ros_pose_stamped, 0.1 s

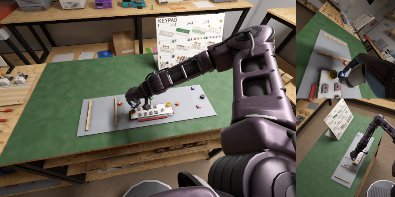R 469 -111 66, 4 4 -100, 73 68 6, 6, tips 12 25 105, 13 49 105, 5 38 54, -8 35 49, -18 34 44. Base. Head -24 52. Camera 119 -34 559, 57 -25 -78, -40 -92 0
pose: {position: {x: 0.4688, y: -0.1111, z: 0.0661}, orientation: {x: 0.402, y: 0.915, z: 0.026, w: 0.013}}
gripper: {position: 0.0057}
thumb: {thumb_x: 0.0122, thumb_y: 0.0251, thumb_z: 0.1050}
index: {index_x: 0.0132, index_y: 0.0490, index_z: 0.1055}
middle: {middle_x: 0.0053, middle_y: 0.0378, middle_z: 0.0540}
ring: {ring_x: -0.0082, ring_y: 0.0350, ring_z: 0.0486}
little: {little_x: -0.0180, little_y: 0.0343, little_z: 0.0437}
base: {forward: 0.0000, left: 0.0000, turn_left: 0.000}
head: {pan: -0.413, tilt: 0.900}

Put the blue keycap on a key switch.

pose: {position: {x: 0.4654, y: -0.1242, z: 0.0655}, orientation: {x: 0.366, y: 0.930, z: 0.022, w: 0.009}}
gripper: {position: 0.0000}
thumb: {thumb_x: 0.0133, thumb_y: 0.0343, thumb_z: 0.1026}
index: {index_x: 0.0142, index_y: 0.0408, index_z: 0.1027}
middle: {middle_x: 0.0053, middle_y: 0.0378, middle_z: 0.0539}
ring: {ring_x: -0.0082, ring_y: 0.0351, ring_z: 0.0485}
little: {little_x: -0.0175, little_y: 0.0338, little_z: 0.0440}
base: {forward: 0.0001, left: 0.0000, turn_left: 0.000}
head: {pan: -0.410, tilt: 0.901}
